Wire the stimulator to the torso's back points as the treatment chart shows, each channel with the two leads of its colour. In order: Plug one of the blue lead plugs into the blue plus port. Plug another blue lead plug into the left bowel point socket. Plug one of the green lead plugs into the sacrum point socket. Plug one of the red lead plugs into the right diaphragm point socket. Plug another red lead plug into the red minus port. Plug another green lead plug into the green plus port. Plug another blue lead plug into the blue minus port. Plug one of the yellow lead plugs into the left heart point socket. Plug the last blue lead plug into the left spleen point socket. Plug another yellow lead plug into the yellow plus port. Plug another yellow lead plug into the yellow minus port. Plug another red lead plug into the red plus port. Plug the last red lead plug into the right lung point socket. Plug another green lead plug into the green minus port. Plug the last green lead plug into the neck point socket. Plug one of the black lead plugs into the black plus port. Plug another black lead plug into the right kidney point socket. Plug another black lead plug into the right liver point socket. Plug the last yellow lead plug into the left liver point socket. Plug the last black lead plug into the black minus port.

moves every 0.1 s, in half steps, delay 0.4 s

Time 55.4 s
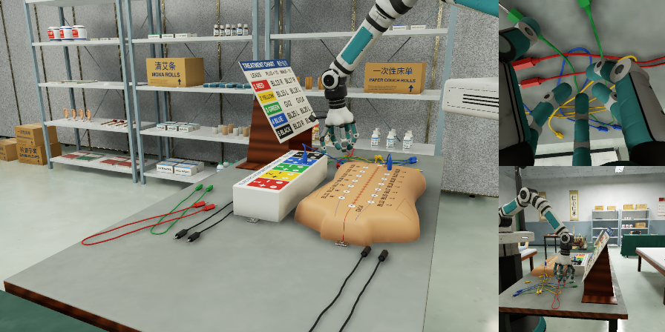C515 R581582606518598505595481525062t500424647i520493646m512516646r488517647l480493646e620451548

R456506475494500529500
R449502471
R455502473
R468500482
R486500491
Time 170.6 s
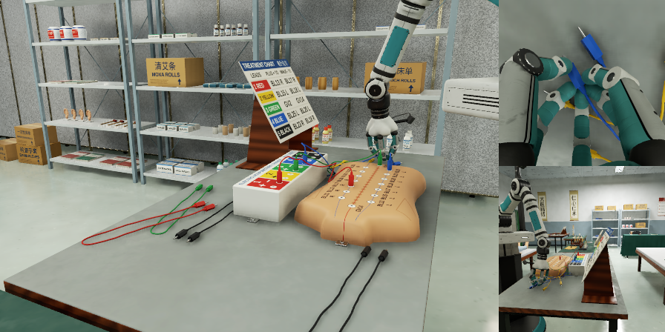C515 R617588596522597512416525453020t500471646i513496648m507509646r493510646l486496648e632438548

R503492497t500505500
R501490498t500505500l500499500
R503486500499500502500t500505500
R503484500496500505500t500506500
R504482498494500511500t500505497i492503495m495494496r505494496l507502496
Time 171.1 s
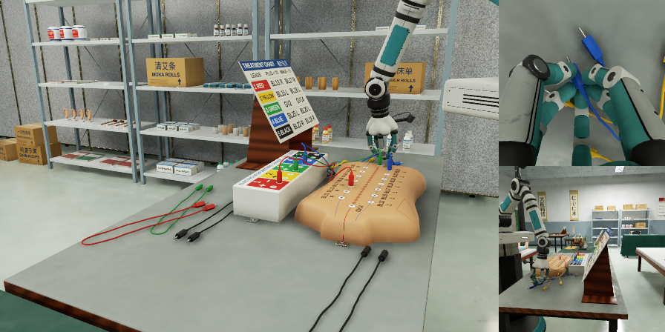C515 R617587596522597512416525453015t500478647i513496647m507510647r492510646l486496646e632438548

R504478501493500515500t500515491i477508485m486481485r514481485l522507486
R506472502492500516500t500523483i466511471m479471470r521472471l533511473
R504468501490500518500t500524482i465512468m479470467r521470468l534511470
R503460500490500518500t500524483i465512468l534511470
R507460501490500515500m480472469
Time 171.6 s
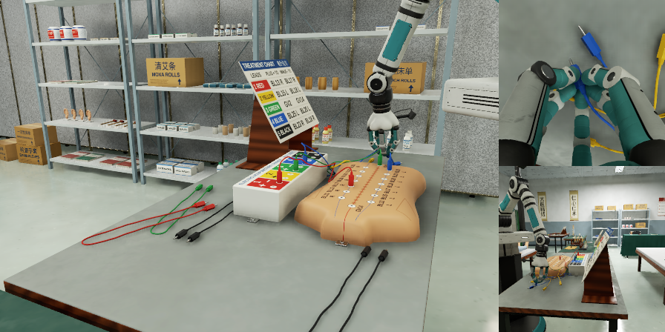C515 R617583596515598509414517452009t500484645i511496646m506508646r494509646l487496645e636434547

R524474512494500511500
R543492527495500506500t500521486i469512472m481475473r518474473l532509473
R553500536497500503500t500515490i475510480m484481481r514479481l526506481
R560500541
R562500540
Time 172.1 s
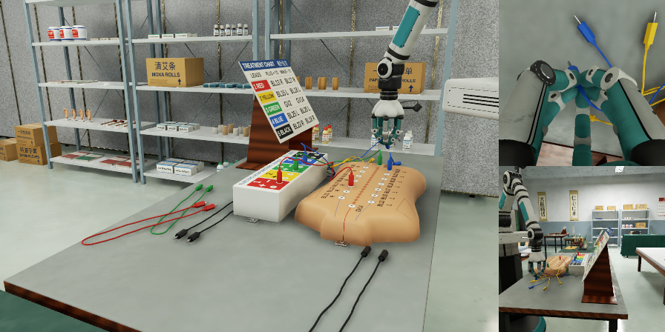C515 R620574598501600501413501451004t500486644i509495645m506505644r496508644l488498645e645428546

R564500542
R564500542
R562500538
R550500530
R535498523501500498500
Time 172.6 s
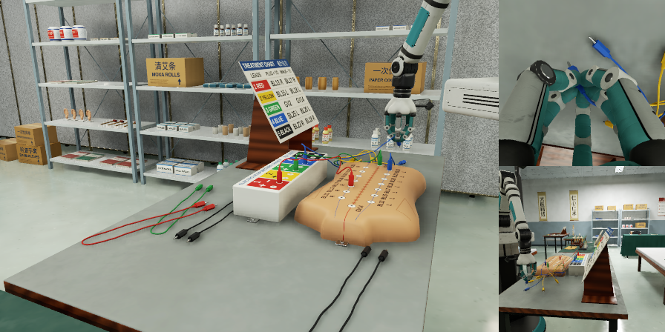C515 R634575608500600500413499451005t500486644i509495645m506506644r496508645l488498645e654430552

R520498511
hold
hold
hold
hold
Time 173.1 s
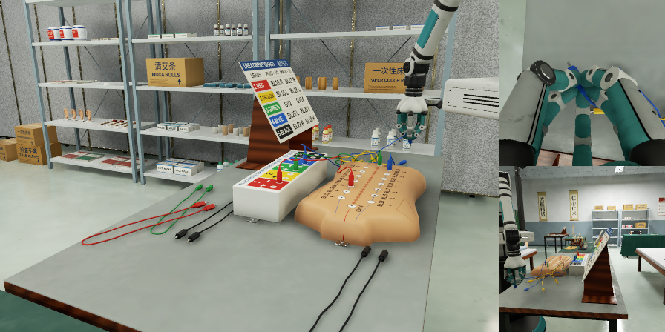C515 R645575616500600500413500451005t500486644i509495645m506506644r496508645l488498645e659432555

hold
R500498500
hold
hold
hold
R490476490
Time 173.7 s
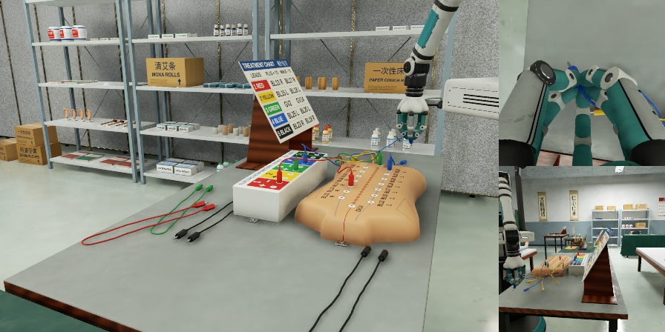C515 R645575616500600500413500451005t500486644i509495645m506506644r496508645l488498645e659432555

R480450481500498500500
R470424470500488500500
R462412464499476502500
R450408457499466502500t500517489i473511478m483479479r514477479l528507479
R441414449500458500500t500519487i470512474m481476475r516475475l531508475
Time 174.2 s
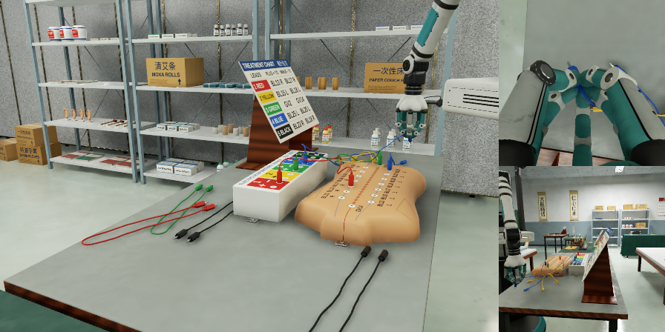C515 R643570614500600500413500450005t500486644i509495645m506506644r496508645l488498645e659428552

R428432439500454500500t500521485i467513470m480474471r518472471l534509471
R417456430499454502500t500523484i466513469m479473470r519471470l535509470
R411478425497454500500
R410492424497454500500i466513468
R408498423499454502500
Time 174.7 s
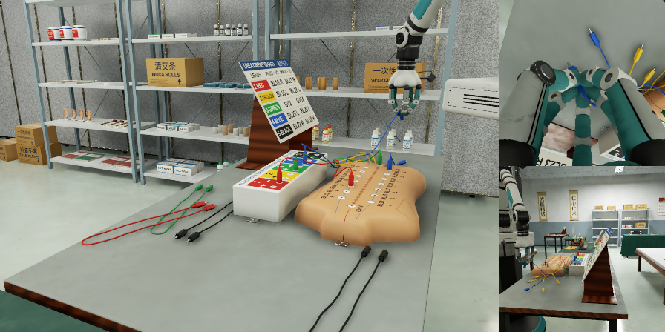C515 R628548601500600501434501425004t500486644i509495645m506505644r496508644l488498645e656414533

R409500421499454502500
R411498422499454502500
R410498424499454502500
R408498423500454503500
R408498423499456502500
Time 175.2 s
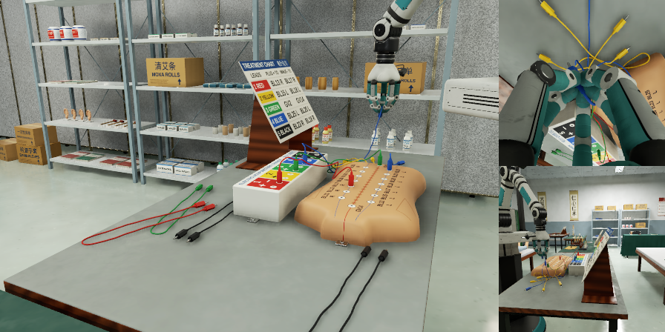C515 R602545580501600500473500404004t500486644i509495645m506505644r497508644l488498645e647412523

R408498423499456502500
R408498423499454502500
R411498422499454502500
R411500422499454502500
R410508424499454502500
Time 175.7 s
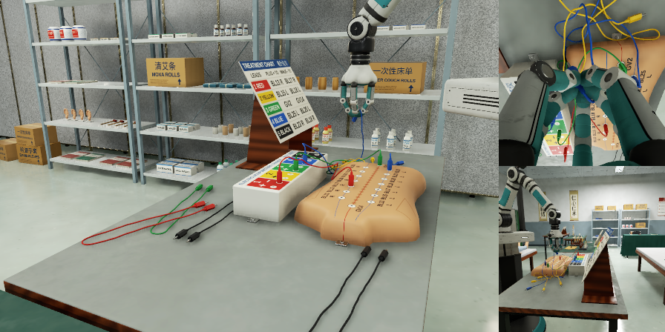C515 R574545557501600500520500402004t500486644i509495645m506505644r497508644l488498645e637413516

R414520428499456502500
R439540445499456502500
R467556468500458503500
R487554487500468503500
R498542496499480502500
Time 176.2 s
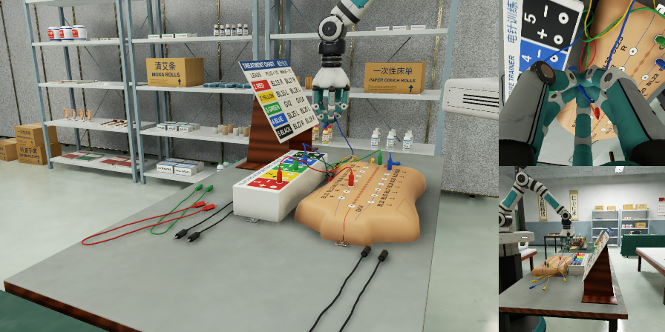C515 R551548539501600500556500417004t500486644i509494645m506505644r497508644l488498645e623419509

R503522500499490502500t500520486i468513472m480476473r516474474l532508473
R503506500t500515491i475511480m484481482r512479482l526506482
hold
hold
R506508502m484481481l526506481
